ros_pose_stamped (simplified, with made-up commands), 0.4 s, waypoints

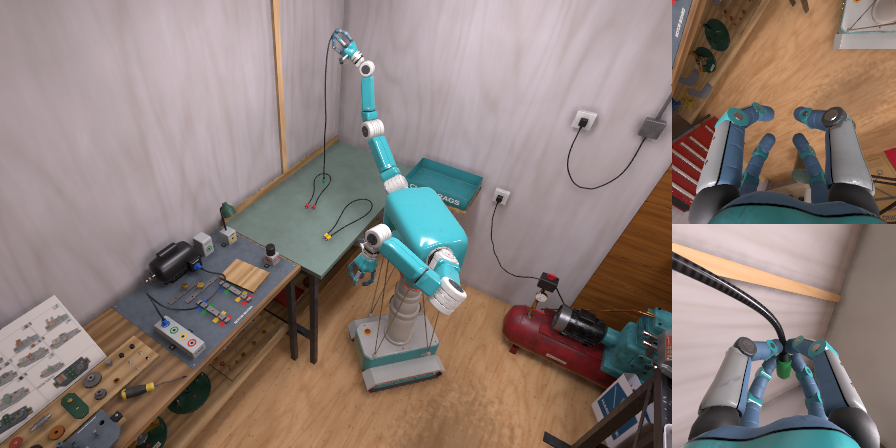R 273 -712 1722, 65 -48 59, -70 -7 71, 14, tips 0 -10 121, 10 0 122, 0 17 124, -18 0 123. L 403 292 1154, 24 1 -97, -68 -71 -18, 34, tips 0 23 123, 24 0 123, 0 -24 123, -24 0 123. Base. Camera 745 1172 2226, -20 -73 -65, -97 24 4
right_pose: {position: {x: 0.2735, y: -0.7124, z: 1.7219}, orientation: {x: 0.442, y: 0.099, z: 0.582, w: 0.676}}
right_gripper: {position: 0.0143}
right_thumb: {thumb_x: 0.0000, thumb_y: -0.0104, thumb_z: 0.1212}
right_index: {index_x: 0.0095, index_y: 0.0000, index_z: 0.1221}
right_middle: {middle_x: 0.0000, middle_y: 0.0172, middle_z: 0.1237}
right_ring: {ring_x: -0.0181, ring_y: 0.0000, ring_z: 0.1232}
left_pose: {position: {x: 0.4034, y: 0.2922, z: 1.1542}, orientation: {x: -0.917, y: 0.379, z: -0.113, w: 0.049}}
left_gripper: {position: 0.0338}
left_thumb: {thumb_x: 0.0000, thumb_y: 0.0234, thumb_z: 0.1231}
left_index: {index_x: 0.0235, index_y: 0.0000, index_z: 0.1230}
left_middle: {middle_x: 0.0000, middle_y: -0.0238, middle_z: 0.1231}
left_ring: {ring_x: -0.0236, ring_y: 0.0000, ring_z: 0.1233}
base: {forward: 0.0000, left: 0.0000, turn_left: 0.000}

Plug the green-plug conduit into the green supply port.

right_pose: {position: {x: 0.2735, y: -0.7124, z: 1.7217}, orientation: {x: 0.442, y: 0.098, z: 0.582, w: 0.675}}
right_gripper: {position: 0.0001}
right_thumb: {thumb_x: 0.0000, thumb_y: 0.0102, thumb_z: 0.1073}
right_index: {index_x: -0.0183, index_y: 0.0000, index_z: 0.0989}
right_middle: {middle_x: 0.0000, middle_y: -0.0202, middle_z: 0.0969}
right_ring: {ring_x: 0.0178, ring_y: 0.0000, ring_z: 0.0975}
left_pose: {position: {x: 0.4033, y: 0.2923, z: 1.1542}, orientation: {x: -0.917, y: 0.379, z: -0.113, w: 0.049}}
left_gripper: {position: 0.0335}
left_thumb: {thumb_x: 0.0000, thumb_y: 0.0227, thumb_z: 0.1231}
left_index: {index_x: 0.0230, index_y: 0.0000, index_z: 0.1231}
left_middle: {middle_x: 0.0000, middle_y: -0.0232, middle_z: 0.1231}
left_ring: {ring_x: -0.0232, ring_y: 0.0000, ring_z: 0.1235}
base: {forward: 0.0000, left: 0.0001, turn_left: -0.001}
